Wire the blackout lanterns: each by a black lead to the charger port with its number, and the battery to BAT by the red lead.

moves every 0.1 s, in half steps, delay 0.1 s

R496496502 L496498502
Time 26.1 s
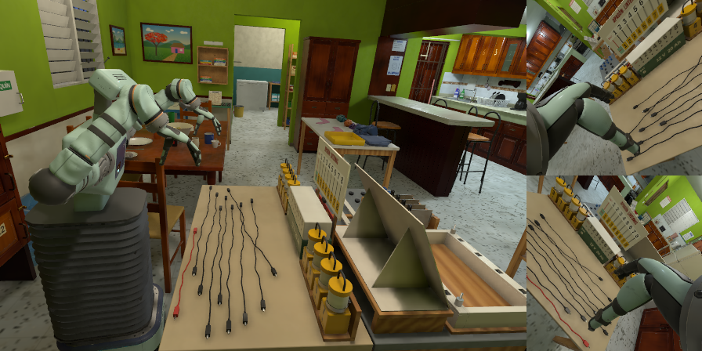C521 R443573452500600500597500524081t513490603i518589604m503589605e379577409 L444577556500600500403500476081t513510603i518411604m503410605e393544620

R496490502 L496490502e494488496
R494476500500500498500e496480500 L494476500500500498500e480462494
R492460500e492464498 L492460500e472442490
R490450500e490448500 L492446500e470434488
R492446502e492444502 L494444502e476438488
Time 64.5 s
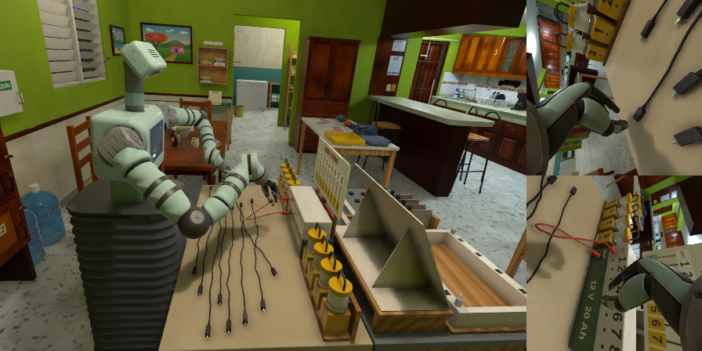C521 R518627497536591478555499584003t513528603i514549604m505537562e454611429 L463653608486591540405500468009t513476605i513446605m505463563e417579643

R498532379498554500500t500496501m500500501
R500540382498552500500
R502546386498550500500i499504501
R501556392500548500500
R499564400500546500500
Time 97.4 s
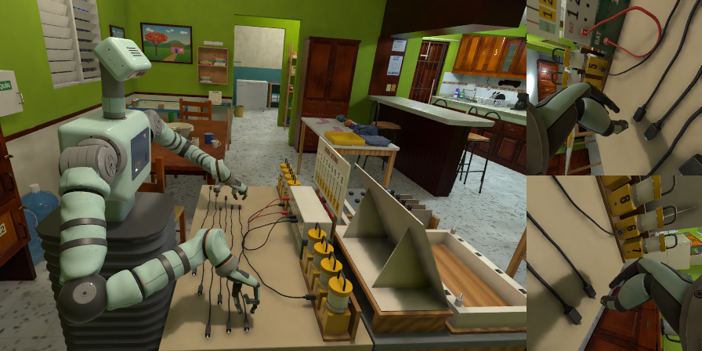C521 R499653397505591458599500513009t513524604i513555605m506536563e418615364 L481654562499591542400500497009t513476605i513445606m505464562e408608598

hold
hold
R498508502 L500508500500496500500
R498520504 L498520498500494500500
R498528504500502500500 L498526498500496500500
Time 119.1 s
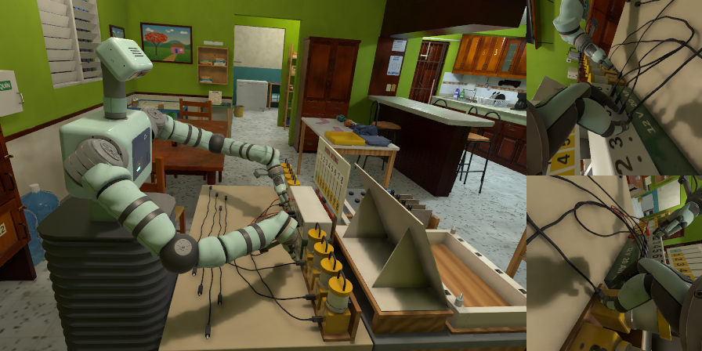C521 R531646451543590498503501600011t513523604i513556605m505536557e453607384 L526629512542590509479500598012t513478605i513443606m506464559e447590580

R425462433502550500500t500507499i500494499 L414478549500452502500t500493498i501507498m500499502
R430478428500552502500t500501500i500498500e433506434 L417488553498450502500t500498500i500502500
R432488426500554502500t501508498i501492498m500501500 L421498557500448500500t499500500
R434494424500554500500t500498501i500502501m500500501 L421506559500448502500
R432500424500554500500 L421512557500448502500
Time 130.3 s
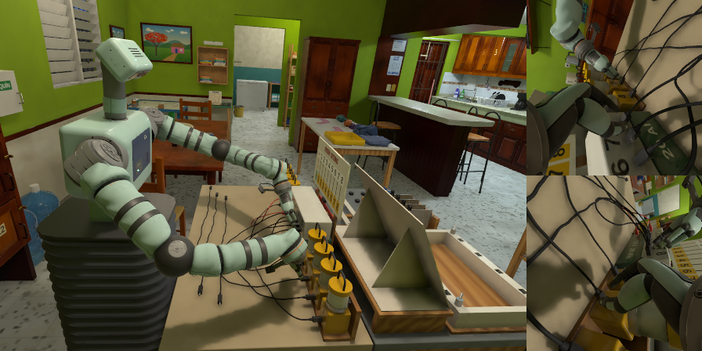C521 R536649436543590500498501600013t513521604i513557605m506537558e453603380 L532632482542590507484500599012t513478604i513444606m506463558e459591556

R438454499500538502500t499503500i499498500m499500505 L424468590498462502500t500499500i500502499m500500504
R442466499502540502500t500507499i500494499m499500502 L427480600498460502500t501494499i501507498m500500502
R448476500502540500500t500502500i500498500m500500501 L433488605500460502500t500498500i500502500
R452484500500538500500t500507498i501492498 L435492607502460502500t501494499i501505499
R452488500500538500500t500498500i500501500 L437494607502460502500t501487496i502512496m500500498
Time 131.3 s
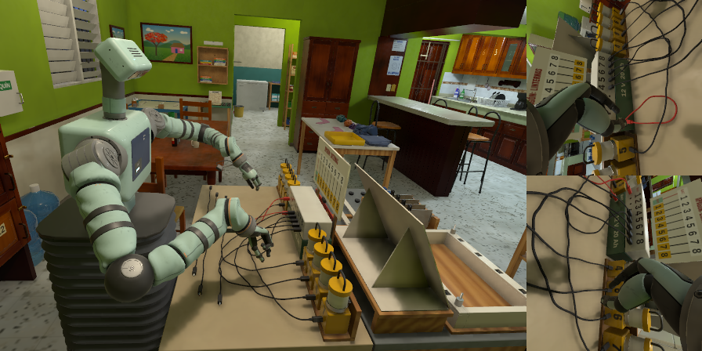C521 R507637434532590472566500575009t513524604i513554605m506537562e439606368 L495625536527591532422501563007t513475604i513446605m505464563e424585602

R452484498500540500500 L435502605502460502500
R450484498500540500500 L433502605502460502500
R448482498500540502500e495538534 L433502607502458502500
R446482495498542502500 L435502607502458500500
R446484495498542502500 L435506607500460500500
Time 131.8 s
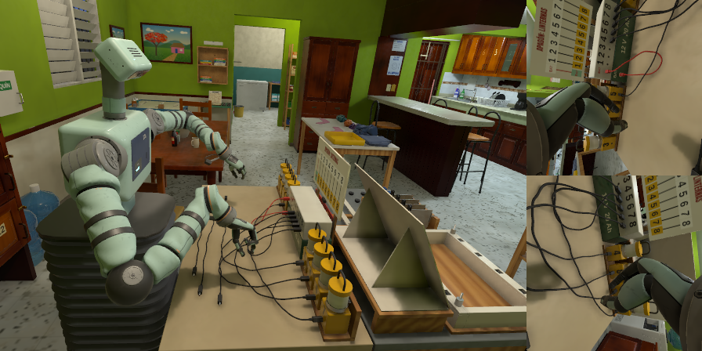C521 R494633433519591463589499545009t513524604i513554605m506537562e436615375 L476626565513591540404501529009t512476604i513445605m505464562e401568612

R448488496498540502500 L435514605500460502500
R452496496498538502500 L435520599502462502500
R464510497498530500500 L445526580502468500500
R474520498498522500500 L457530561502476500500
R484522499498514502500 L475526538502486500500
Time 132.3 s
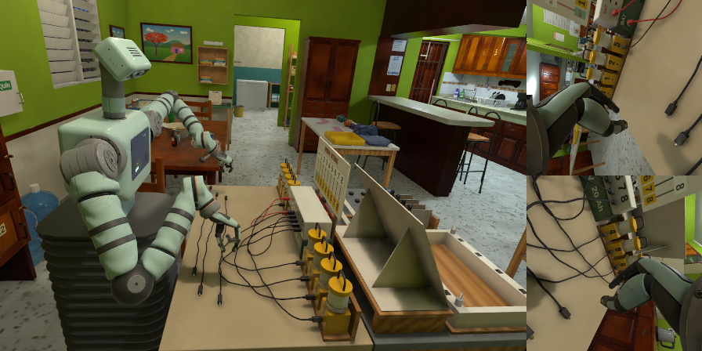C521 R481632432506591459599499513009t513524604i513554605m506537562e428630389 L460632591499591542400501497009t512476604i513445605m505464562e388551612

R492520499498506502500 L488520517502494502500
R496512498 L496510504
L498500500500498500500
R498498498
hold
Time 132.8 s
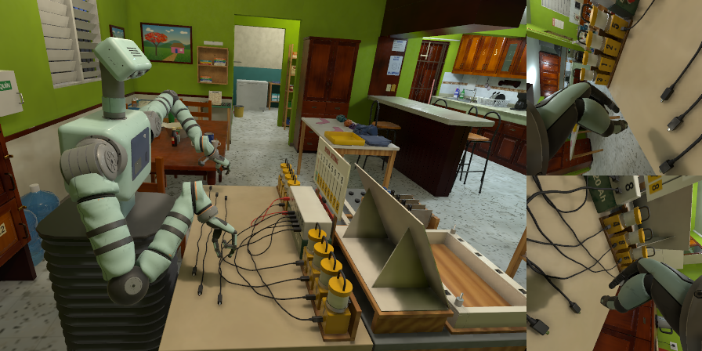C521 R480636432504590457600500509009t513524604i513554605m506537562e427630389 L457636595496591542400500492009t512476604i513445605m505464562e388552612

hold
hold
L500496496
R500498498
L500496496
hold
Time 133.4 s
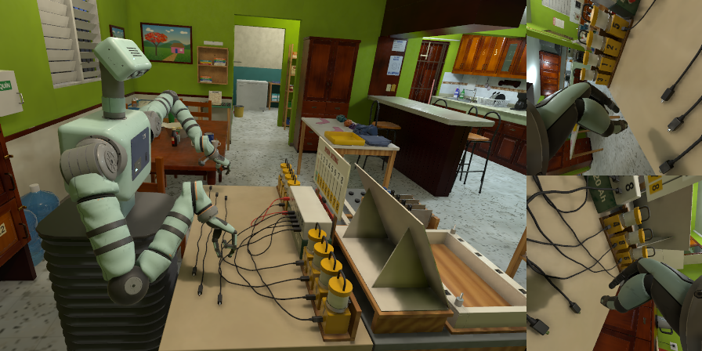C521 R480636432504590457600500509009t513524604i513554605m506537562e427630389 L458636595496591542400500492009t512476604i513445605m505464562e388553612

hold
hold
B496507500
B488520500
B482531500
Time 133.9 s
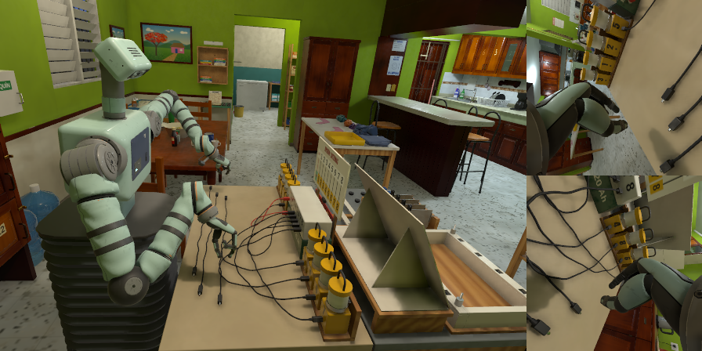C521 R477637435503591458600500509009t513524604i513554605m506537562e424630393 L455636598496590543400500492009t512476604i513445605m505464562e385553616

R487490513 L487502513 B479536500
B481533500
R500498500500502500500 B487523500
hold
hold
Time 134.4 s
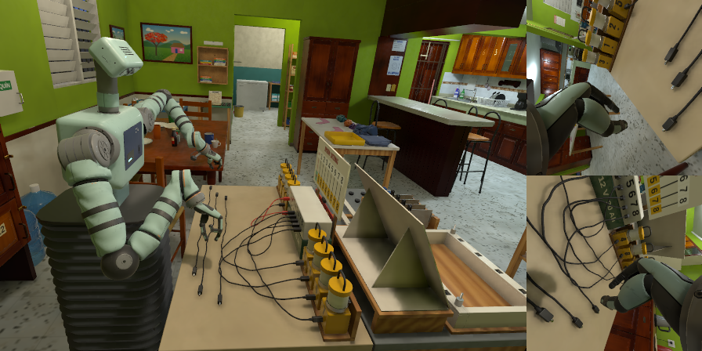C521 R467635451504590457600499508009t513524604i513554605m506537562e415630405 L444637613497591541400501492009t512476604i513445605m505464562e376553629

hold
hold
hold
hold
hold
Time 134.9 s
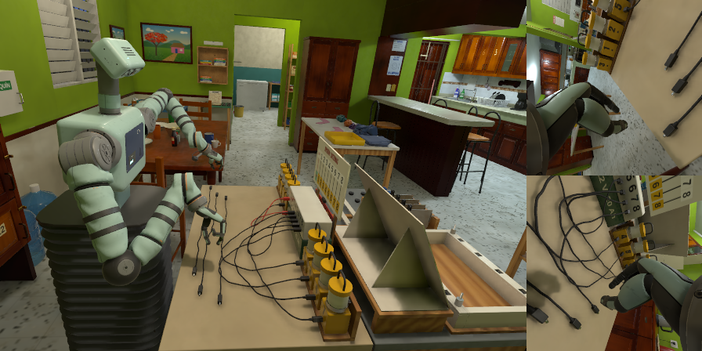C521 R468636448503590457600500508009t513524604i513554605m506537562e415631406 L446636611497591542400500492009t512476604i513445605m505464562e376553629

hold
hold
hold
R486506497 L494506499
R470516497 L486520503
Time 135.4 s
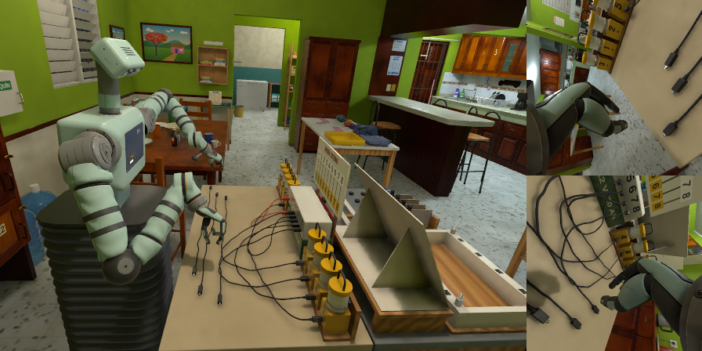C521 R468637448503590457600500508009t513524604i513554605m506537562e415631405 L446637611496591542400500492009t512476604i513445605m505464562e377553629

R454532496 L480534502
R442548493502500500500 L476546502
R445556491e474480448 L474552500
R457556492 L474550500502502500500
R472542494 L480538500
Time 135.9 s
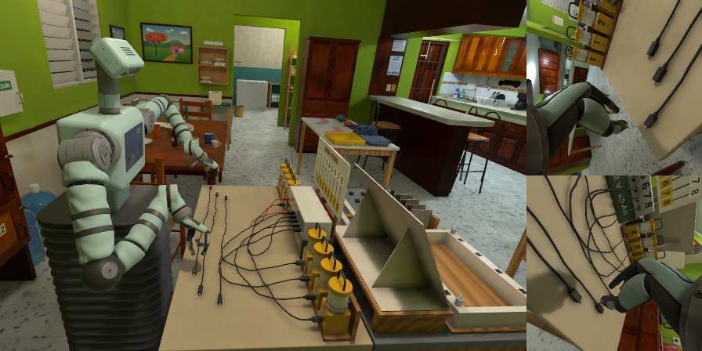C521 R455650447504591458600499508009t513524604i513554605m506537562e407627394 L440650612497591542400500492009t512476604i513445605m505464562e375563630

R486524497 L486524499
R494510497 L492510499
R498502498
hold
hold
R500508502 L500508498500498500500
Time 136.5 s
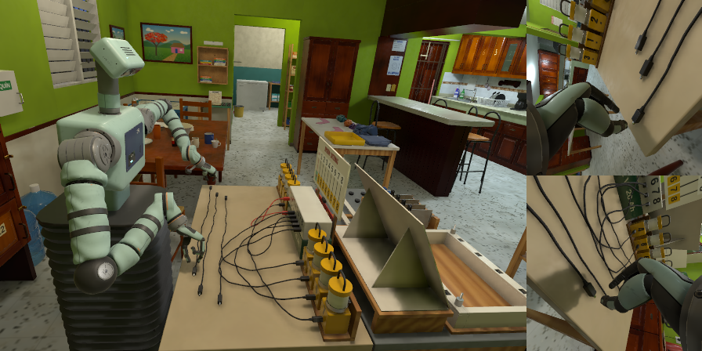C521 R453654446503591458600500508009t513524604i513554605m506537562e406626392 L438654612497590542400500492009t512476604i513445605m505464562e374565630

R500520504500498500500 L500520500
R500526504 L498526500500498500500
R498530502 L498528500
R498526502e511490493 L498524498
R498520500502498500500t500502500i500499500e513490493 L498518498t500498500i500502500
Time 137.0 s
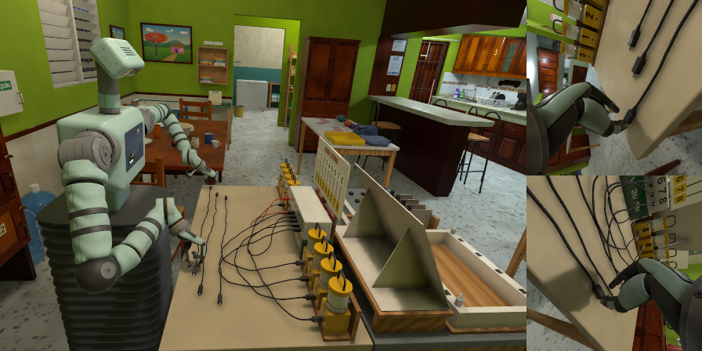C521 R453661447504591458600500509009t513524604i513554605m506537562e409625392 L438661612496591542400500491009t512476604i513445605m505464562e374573630

R498512498t500504500i500497500e506494495 L498512498t500495500i500504500
R498506498 L498506500i500504500
Rt500504500i500496500 Lt500496500i500504500
Rt499503500i500496500 Li500505500
Rt500501500i500499500 Li501503499
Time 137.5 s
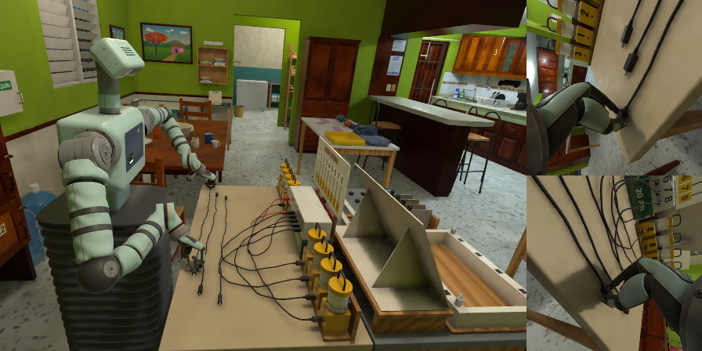C521 R453664447504591458600500510004t513527604i513551605m506537562e409624391 L438664612496591542400500491003t512472604i513449606m505464562e374575630

Rt500502499i500497499 Lt501493498i501507498m500500498
Rt501507498i501493498m500500498 Lt501490496i501509496m500500497
Rt501509497i501491497m500500497 Li501508497
Lt501490497i502510497m500500497
Rt501509497i502491497m500500497 Lm500500497
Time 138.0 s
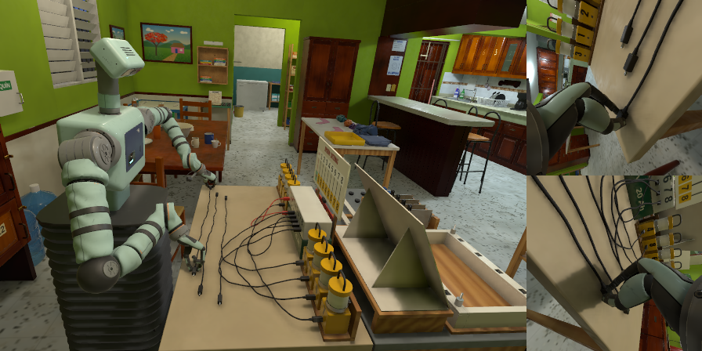C521 R453664448504591458600500510002t513528604i513550605m506537560e409624391 L438664612496591542400500491002t513471604i513450605m505463560e374575630

Rm500500497
Lm500500497
Ri501491497m500500497
hold
Lm500500498
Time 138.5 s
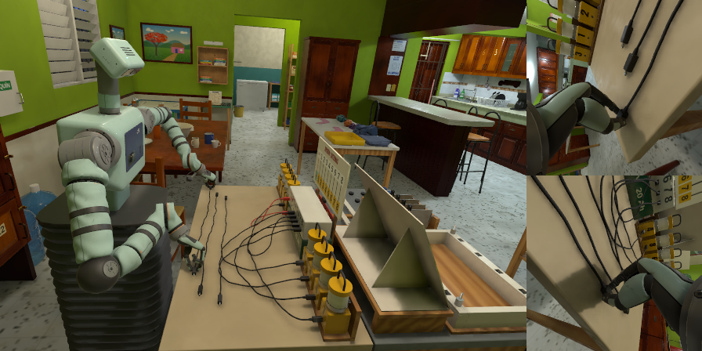C521 R453664447504591458600500510002t513529604i514550605m506537556e409624391 L438664612496591542400500491002t513471604i514450605m506463556e374575630

Rm500500498
hold
Lm500499498
R500490498m500501498 L498490498
R500476500 L500476496
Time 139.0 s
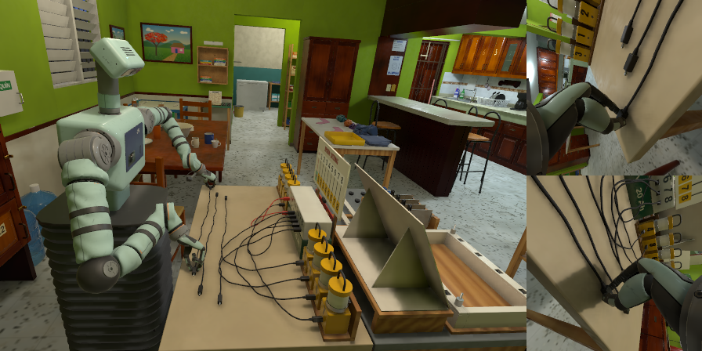C521 R453663447504591458600500510002t513529604i513550605m506537554e409624391 L438663612496591542400500491002t513471604i514450605m506462553e374575630

R506454504500492500500 L507452489500508500500
R513430511500482500500e522490502 L516426477500518500500
R527416518500474500500e544478500 L527412462500528500500
R546414526500464498500 L537412445500536500500
R551422533500456498500 L542422433500542500500
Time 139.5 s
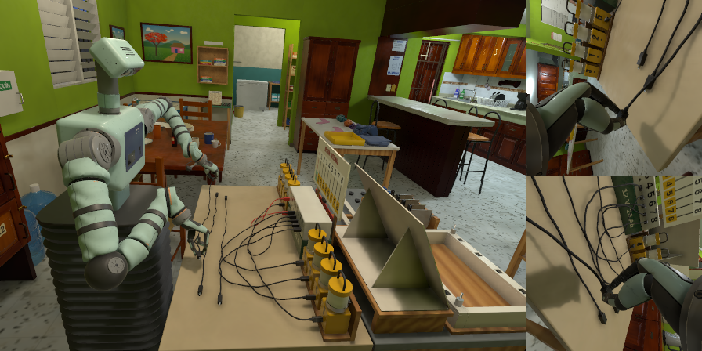C521 R460645452512591460596500529003t513529604i513550605m506538552e418620391 L444645604504591542401500511002t512471604i514450605m506462553e376560630

R543434536500454500500 L544434428500546500500
R533446537500454500500 L545446426500548500500
R525456536500454500500 L543456425498548500500
R521466536502454500500 L541466423498548500500t503490497
R519474536502454500500 L543474421498546498500
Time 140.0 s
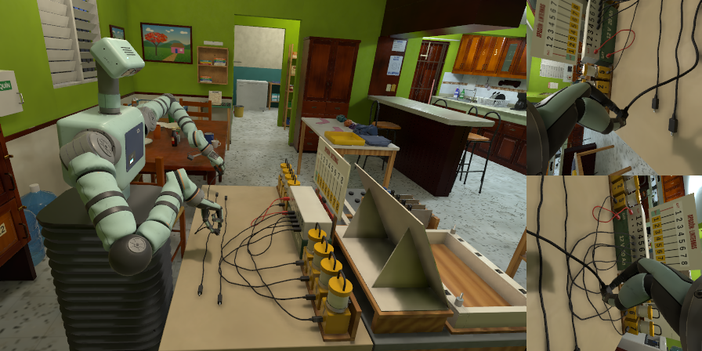C521 R470632463528590468574500567003t513529604i513550605m506538552e432606389 L457631584522591537415499553002t512471604i514450605m506462553e382561630

R521478534502454500500 L543478421498546498500
R527482534502452500500 L543482423500548500500
R531486535502452500500 L543486423500548500500
R531490535502454500500 L543488423498548500500
R533492535502454500500 L545490426498546500500
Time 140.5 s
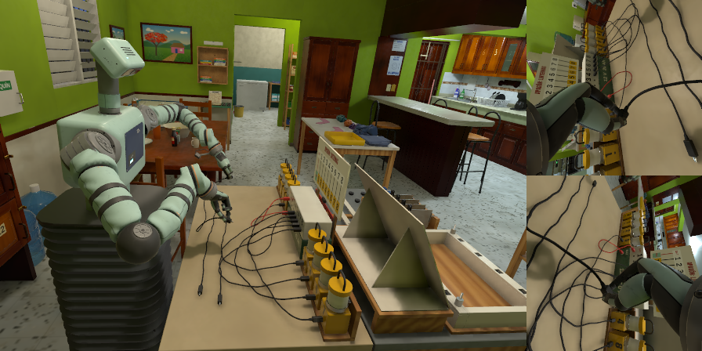C521 R479627474540591485534501594003t513529604i513550605m506538552e438597388 L471627560536591522450499587002t514471604i514450605m506462553e397571627

R537494535502454500500 L546490428498546500500
R539492533502454500500 L548490432500546500500
R541492532502458500500 L549492438500542498500
R540494526502466500500 L544492450498534498500
R535494517502476500500 L537490465498524500500
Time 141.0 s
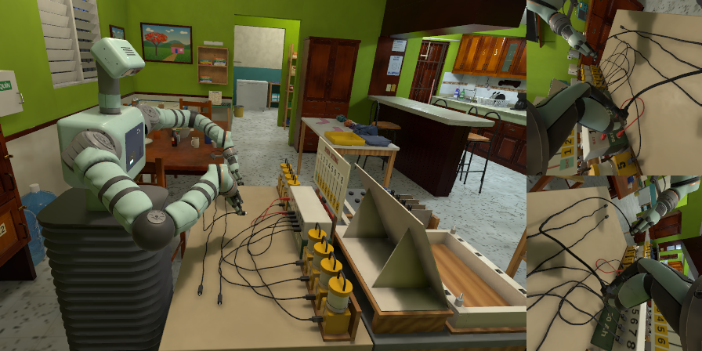C521 R489626483542591500499500600003t513529604i513550605m506538552e445592393 L484626545541591507483500599002t514471604i514450605m506462553e416576619

R525492510502484498500 L526492480500516500500
R514494505500492498500 L515494489500508498500
R506496503 L506494495500504498500
R500496500500500500500
R498496500
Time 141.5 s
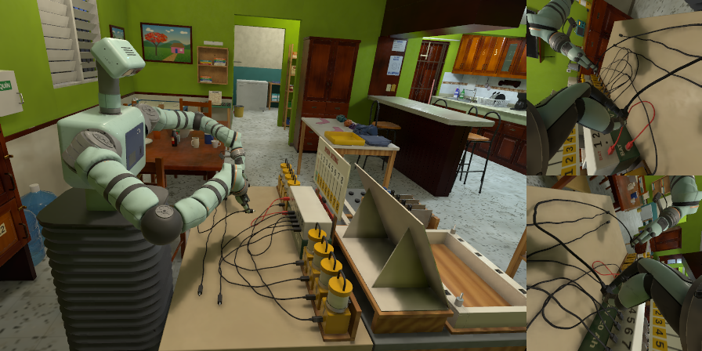C521 R494626485542591504491500600003t513529604i513550605m506538552e447591395 L488625541542591504491500600002t514471604i514450605m506462553e421577616

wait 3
L498498500
R496498500
hold
Rt502508498 Lt500490497
hold
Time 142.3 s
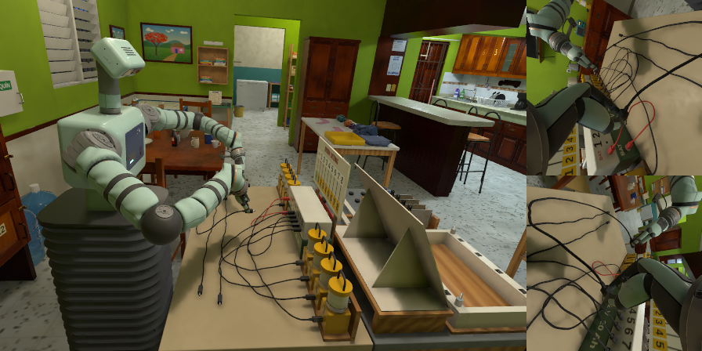C521 R494626485542591504491500600003t513529604i513550605m506538552e447591395 L489625542542591504491500600002t514471604i514450605m506462553e421577616

hold
B500501500
B502509500
L498498502 B506522500
B510536501
